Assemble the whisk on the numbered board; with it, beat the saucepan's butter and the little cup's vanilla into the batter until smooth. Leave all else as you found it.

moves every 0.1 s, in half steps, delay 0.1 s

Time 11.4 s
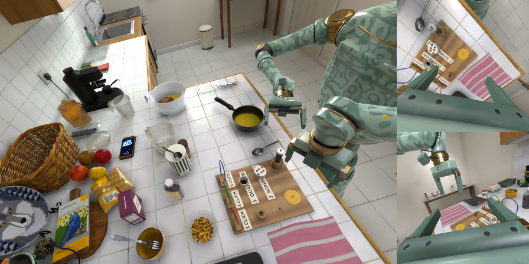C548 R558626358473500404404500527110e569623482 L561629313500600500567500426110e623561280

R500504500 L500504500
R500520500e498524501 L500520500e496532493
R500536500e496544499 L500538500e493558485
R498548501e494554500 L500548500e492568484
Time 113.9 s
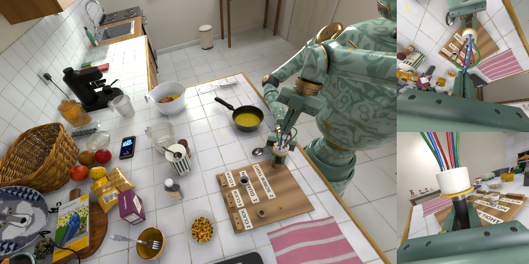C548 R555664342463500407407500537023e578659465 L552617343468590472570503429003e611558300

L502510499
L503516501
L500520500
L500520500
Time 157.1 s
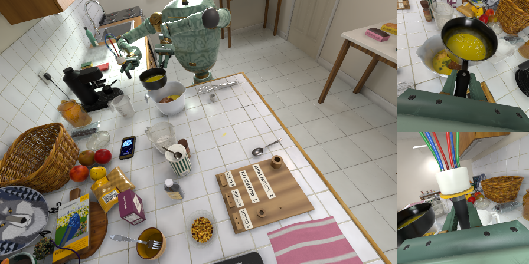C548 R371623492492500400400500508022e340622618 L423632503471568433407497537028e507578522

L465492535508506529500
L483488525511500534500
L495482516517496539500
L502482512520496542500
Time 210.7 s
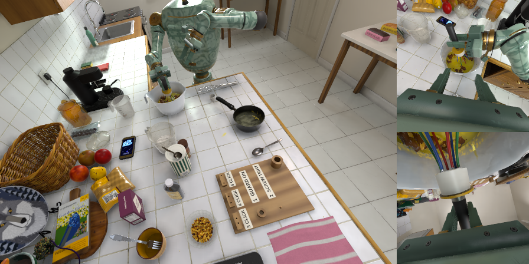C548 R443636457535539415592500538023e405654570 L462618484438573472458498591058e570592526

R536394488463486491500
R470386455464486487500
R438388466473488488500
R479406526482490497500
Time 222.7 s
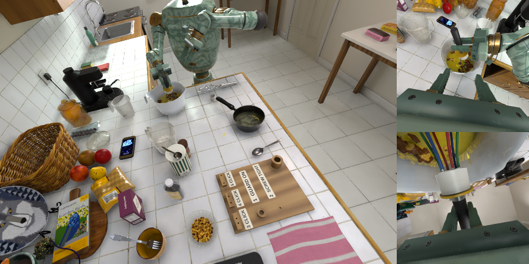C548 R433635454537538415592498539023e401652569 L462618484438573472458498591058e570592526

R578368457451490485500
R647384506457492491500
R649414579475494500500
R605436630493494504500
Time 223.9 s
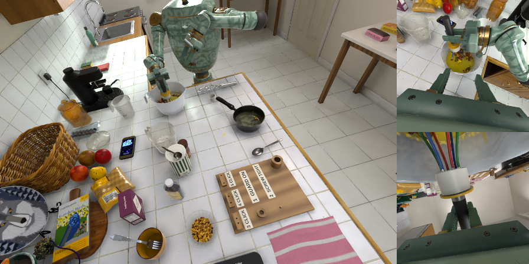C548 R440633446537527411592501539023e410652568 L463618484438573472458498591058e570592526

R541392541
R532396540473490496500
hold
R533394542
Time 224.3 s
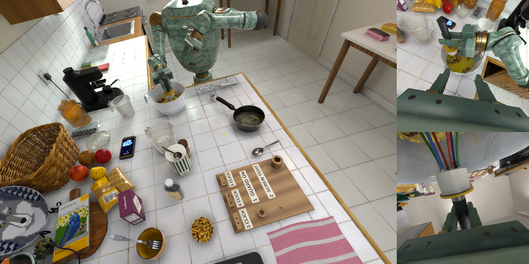C548 R441633446537526411592500538023e411652568 L462618483438573472458498591058e570592526

hold
hold
hold
hold
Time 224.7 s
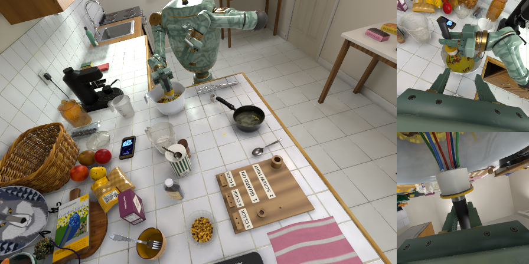C548 R441633446537526411592500538023e411652568 L462618483438573472458498591058e570592526

hold
hold
hold
hold
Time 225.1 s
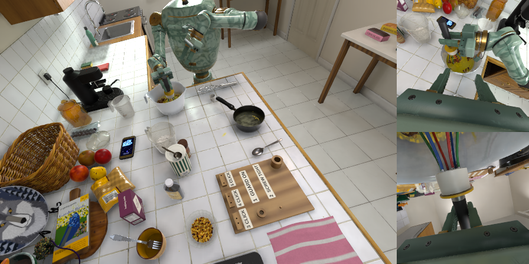C548 R441633446537526411592500538023e411652568 L462618483438573472458498591058e570592526

hold
hold
hold
hold
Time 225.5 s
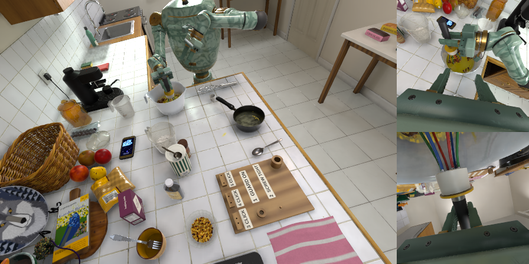C548 R441633446537526411592500538023e411652568 L462618483438573472458498591058e570592526

hold
hold
hold
hold
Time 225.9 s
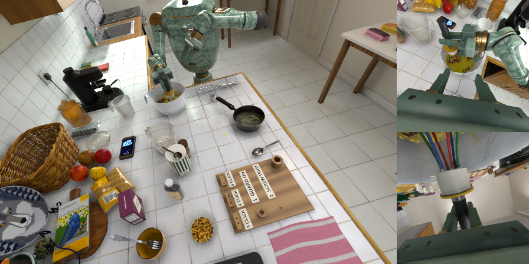C548 R441633446537526411592500538023e411652568 L462618483438573472458498591058e570592526

hold
hold
hold
hold
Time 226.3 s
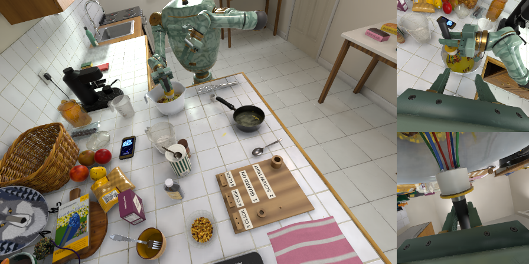C548 R441633446537526411592500538023e411652568 L462618483438573472458498591058e570592526

hold
hold
hold
hold
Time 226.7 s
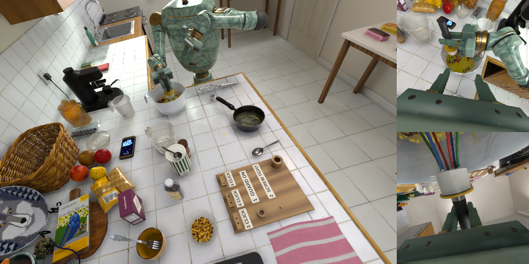C548 R441633446537526411592500538023e411652568 L462618483438573472458498591058e570592526

hold
hold
hold
hold
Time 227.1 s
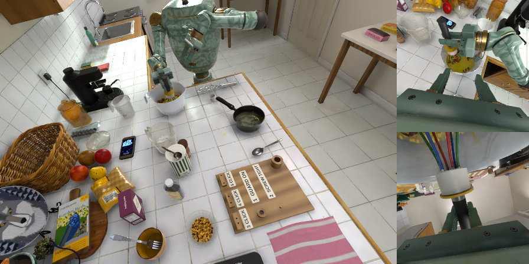C548 R441633446537526411592500538023e411652568 L462618483438573472458498591058e570592526

hold
hold
hold
R513404551482490504500
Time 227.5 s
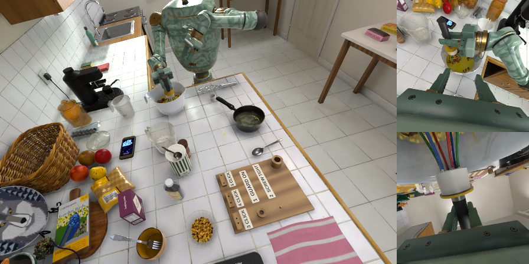C548 R441633446537526411592500538023e411652568 L462618483438573472458498591058e570592526

R497414566492490507500
R501428599501490508500
R522438617501492508500
R555420564482490502500
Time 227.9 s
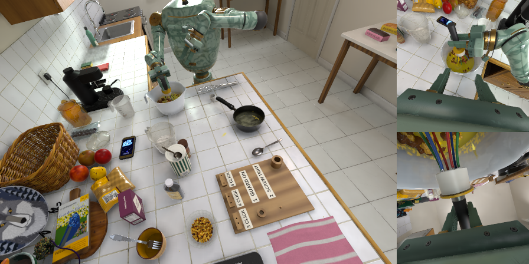C548 R437636458535540415592499538023e407655571 L462618483438573472458498591058e570592526

R578394487461490492500
R559376442454488488500
R527370442456490483500
R494392502472492492500
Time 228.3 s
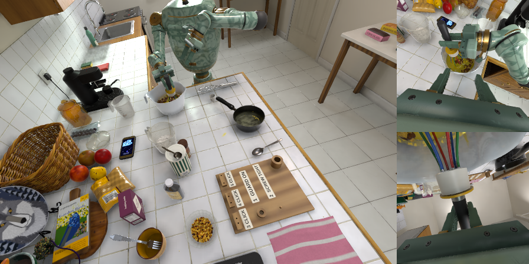C548 R442631443540528412591499541023e410648565 L463619483438573472457498590058e570592526

R487422582489494506500
R520436635499494509500
R563438643500492506500
R576422576483490499500
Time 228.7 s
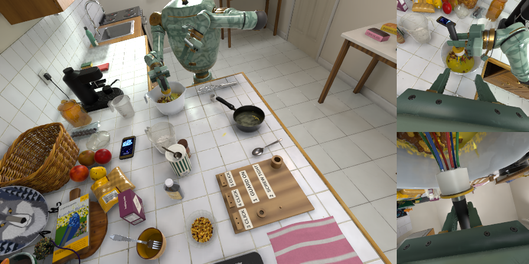C548 R439636458535540415592500538023e406655571 L462618484438573472458498591058e570592526

R564396491463488491500
R527378442456488487500
R490370440459490484500
R484392501474492492500
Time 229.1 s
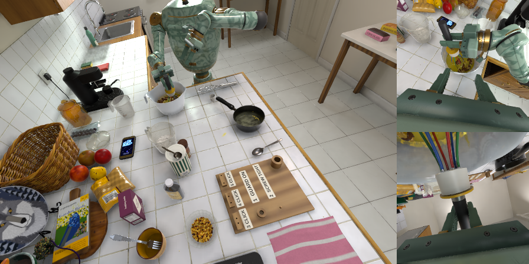C548 R440632444539528413591499541023e407647565 L463619483438573472457498590058e570592526

R508422582489492506500
R559436632497492509500
R603434638496492506500
R595420576480490498500
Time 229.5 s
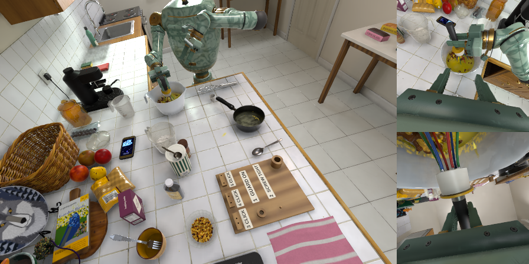C548 R441636457535539415592500539023e406654570 L462618484438573472458498591058e570592526

R551396494463488489500
R492382450460488486500
R452378451468490485500
R473398509480490496500
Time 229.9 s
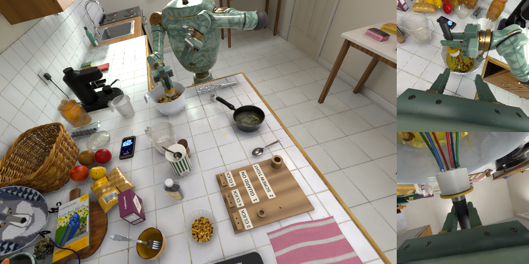C548 R436632444539530413591499540023e404647565 L463619483438573472457498590058e570592526

R534422583491490505500e495476485
R605434623494492506500e530508501
R643426619487492500500
R605412562475490494500
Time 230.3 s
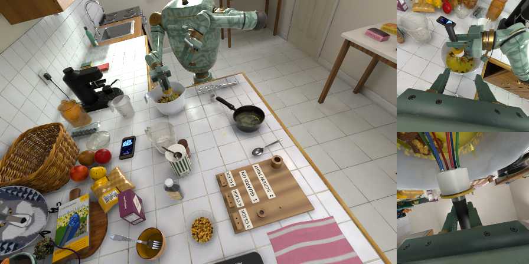C548 R444636457536538415592500539023e407654570 L462618484438573472458498591058e570592526

R530394494463486491500
R456390464465486491500
R420392474473490490500
R468408525484492497500
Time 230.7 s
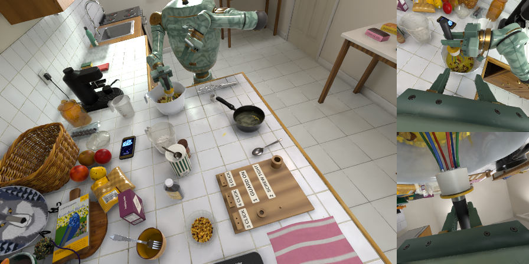C548 R434633446539531413591499541023e401648566 L462619483438573472457498590058e570592526

R558424584491492505500
R638426604
R669416589480490496500
R610406545470488493500
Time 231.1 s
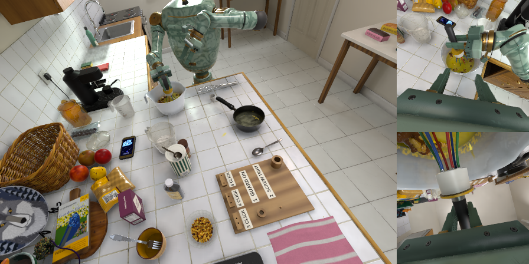C548 R446635455536536414592500539023e407652569 L462618484438573472458498591058e570592526

R511400501466486492500
R431402489473486490500
R405408506485488494500
R475416544490490501500
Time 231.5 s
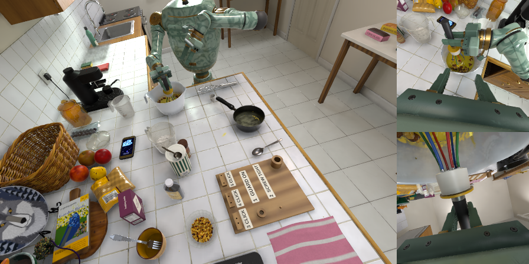C548 R432634447538533414592499540023e398648567 L462619483438573472457498591058e570592526

R584420580489490504500
R663418578481490500500
R683408555470488491500
R607404530467486490500
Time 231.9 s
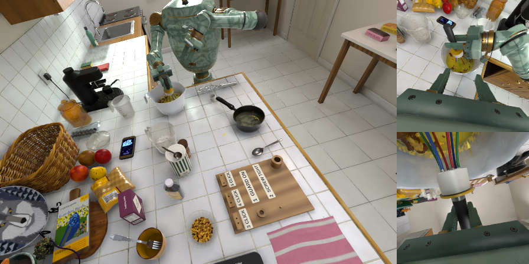C548 R448634453537534414592500539023e406651567 L463618484438573472458498591058e570592526

R496406512470486493500
R420414520482488496500
R410422547494488500500
R495424567494488502500
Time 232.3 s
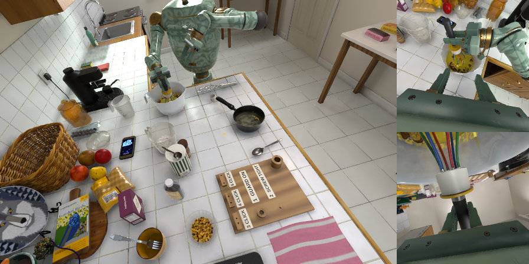C548 R430635450537536414592499539023e395648568 L462619483438573472458498591058e570592526

R605418568485486501500
R672410548473486496500
R677400519463486489500
R596404514465486491500
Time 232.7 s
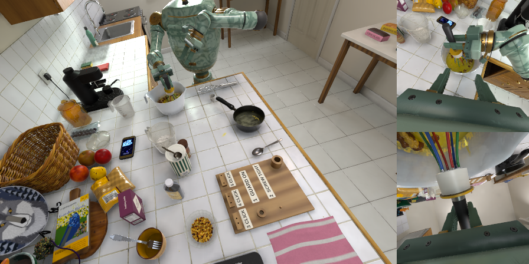C548 R448633450538532413592499540023e405649566 L463618483438573472457498590058e570592526

R488412527477488493500
R425426554491488499500
R431432584499488504500
R515428582495486504500
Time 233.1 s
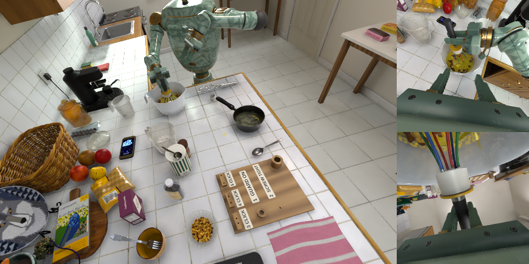C548 R431635452536537415592500539023e393648569 L462619483438573472458498591058e569592526

R615416554482486497500
R665404514468486492500
R658394487458486487500
R577402504466486486500
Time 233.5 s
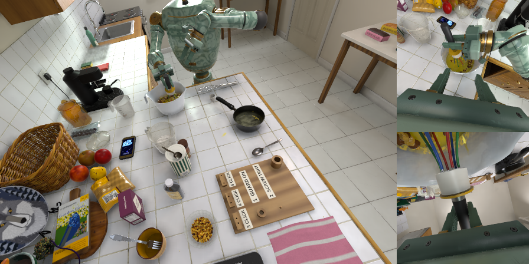C548 R448632448538530413592500540023e404647565 L463618483438573472457498590058e570592526

R485418543484488495500
R444436586498488501500
R463442618504486507500
R537432593495486504500
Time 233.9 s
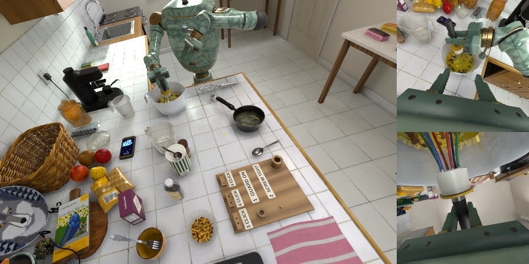C548 R432636454536539415592500539023e392649570 L462618483438573472458498591058e569592526

R618412538477486495500
R645396487463484489500
R627388464458484480500
R556402496470486485500
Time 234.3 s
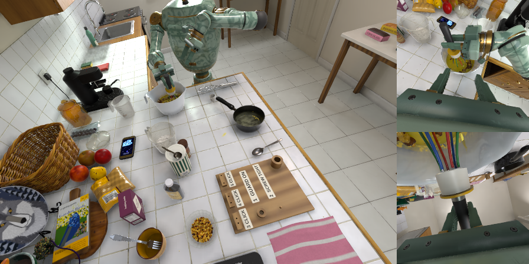C548 R445632449539531413591499541023e400648567 L463618483438573472457498590058e570592526

R486426558487488498500
R482436597499488503500
R527434605501486504500
R562430585497486503500
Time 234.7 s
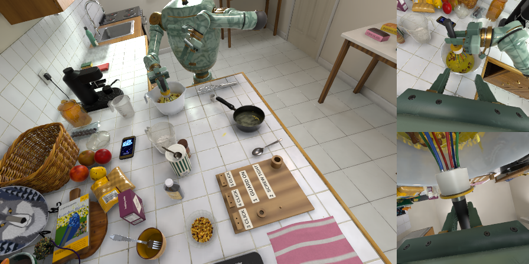C548 R435635451536536414592500539023e396647567 L462618484438573472458498591058e570592526

R565426561
hold
hold
hold
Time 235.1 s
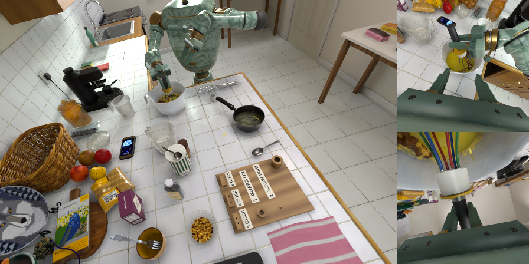C548 R437636455536541416592499539023e394647568 L462618483438573472458498591058e570592526

hold
hold
R523410513475486494500
R512394485466486486500
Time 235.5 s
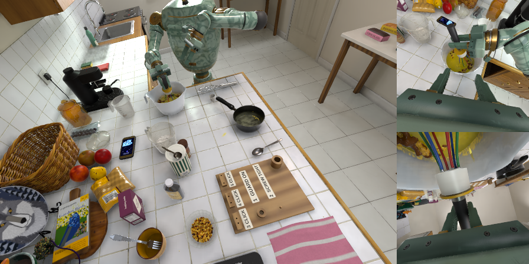C548 R436635453537539416592500540023e394647567 L463618484438573472458498591058e570592526

R566386482459486480500
R639392504460488482500
R657416566475488496500
R627442626495490504500
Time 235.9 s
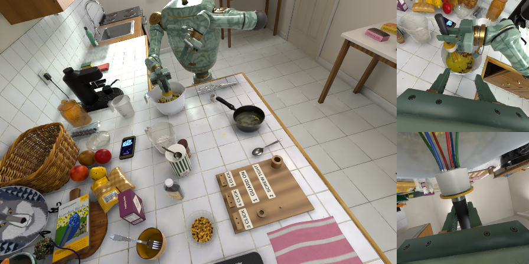C548 R445633445537529412592501539023e404646565 L463619483438573472457498590058e569592526

R539446637504490505500e492508507
R451440605504488507500
R425420529490484501500
R453390459469484489500
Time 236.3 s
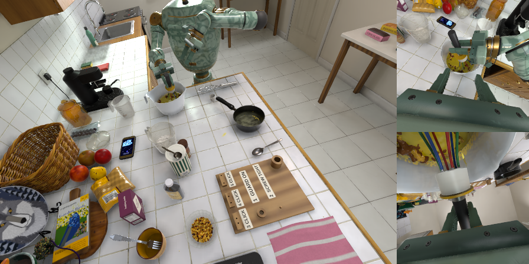C548 R435636457536541416592499539023e396650570 L462618484438573472458498591058e570592526

R540378444456486483500
R634384478456488481500
R668408547466490494500
R642434615488492502500
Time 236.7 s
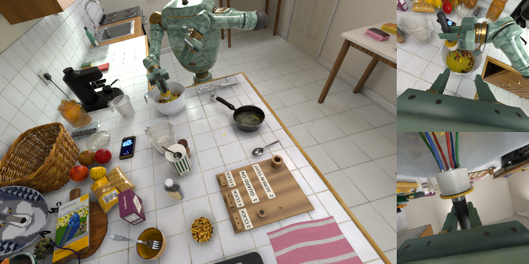C548 R444633444538529412592501540023e405647565 L463619483438573472457498590058e570592526

R565444638501492504500
R469438614504488507500
R420424550493486504500e430454481
R435394475473484494500
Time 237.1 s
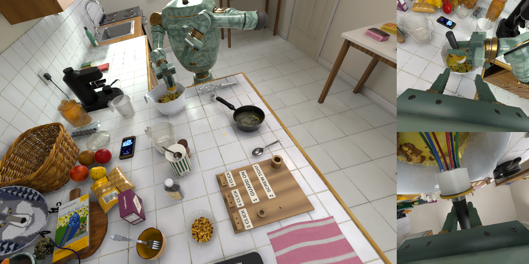C548 R437636458536541416592499539023e399652570 L462618484438573472458498591058e570592526

R506374443458486487500
R604376463453490484500
R659398523461492492500
R650424595481492500500
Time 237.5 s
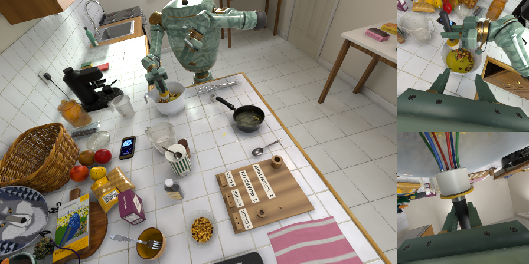C548 R442632443538529412592500539023e407647565 L462619483438573472457498590058e570592526

R590440636497492503500
R491438623503490508500
R420428571496488508500
R420400493477486499500
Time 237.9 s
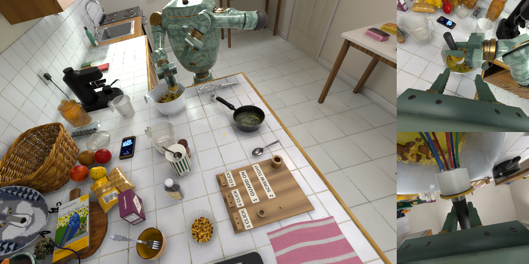C548 R439636459535541416592500538023e403654570 L463618484438573472458498591058e570592526

R470374442460486488500
R571372453453490486500
R647386499456492487500
R655416573472492499500e581490483
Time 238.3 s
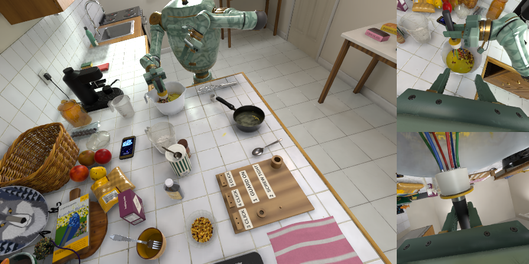C548 R439632443538529412592500539023e407647565 L462619483438573472457498590058e570592526

R615438630492492503500e549516507
R520438630502492506500e487506504
R429434591501492508500e431478489
R408410514484488503500e424438462
